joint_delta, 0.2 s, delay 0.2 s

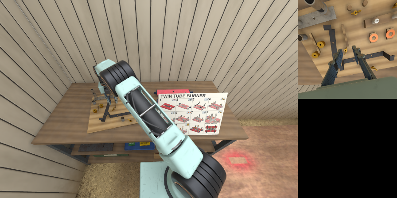R joints -42 61 -10 58 10 61 20, 550 394 90, 0 0 -100, 22 -98 0, 37. Torso joints 443. Base. Head -2 48. Camera -1 132 728, 66 -2 -75, -3 -100 0

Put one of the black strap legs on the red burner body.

R442544478433526521683500 B500500500
